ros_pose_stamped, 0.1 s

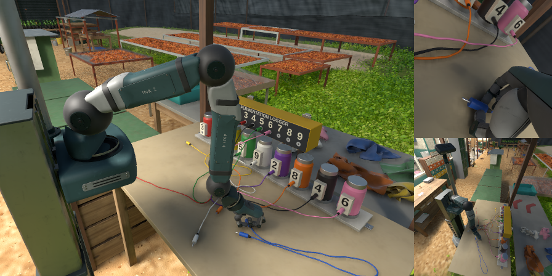R 468 -202 856, 3 2 -100, 86 -51 1, 4, tips 18 33 106, 18 61 107, 6 44 68. Base. Camera 5 -672 1540, 46 76 -46, 85 -52 0
pose: {position: {x: 0.4684, y: -0.2020, z: 0.8564}, orientation: {x: -0.870, y: -0.493, z: -0.017, w: 0.004}}
gripper: {position: 0.0040}
thumb: {thumb_x: 0.0177, thumb_y: 0.0331, thumb_z: 0.1060}
index: {index_x: 0.0182, index_y: 0.0605, index_z: 0.1068}
middle: {middle_x: 0.0064, middle_y: 0.0436, middle_z: 0.0679}
base: {forward: 0.0000, left: 0.0000, turn_left: 0.000}

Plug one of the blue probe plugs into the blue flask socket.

pose: {position: {x: 0.4690, y: -0.2010, z: 0.8561}, orientation: {x: -0.907, y: -0.414, z: -0.077, w: 0.028}}
gripper: {position: 0.0027}
thumb: {thumb_x: 0.0179, thumb_y: 0.0343, thumb_z: 0.1055}
index: {index_x: 0.0182, index_y: 0.0595, index_z: 0.1065}
middle: {middle_x: 0.0063, middle_y: 0.0436, middle_z: 0.0709}
